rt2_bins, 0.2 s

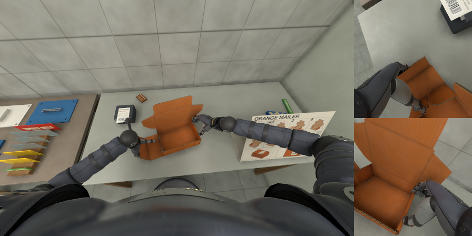R 466 -120 98, -9 32 -94, 92 38 4, 71, tips 15 3 124, 21 89 125, 4 89 125, -12 89 121, -28 91 109. L 370 173 65, 28 -57 -78, 19 -76 62, 96, tips 15 12 123, 21 -106 124, 4 -106 126, -13 -107 121, -28 -105 102. Base. Head 0 58. Camera 117 0 766, 53 0 -85, 0 -100 0

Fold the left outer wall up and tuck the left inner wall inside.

0 128 127 125 128 128 128 70 128 128 128 128 128 128 128 128 128 128 128 128 128 128 128 129 123 120 115 124 126 0 128 128 128 128 128 128 128 128 128 128 128 128 128 128 128 128 128 128 128 128
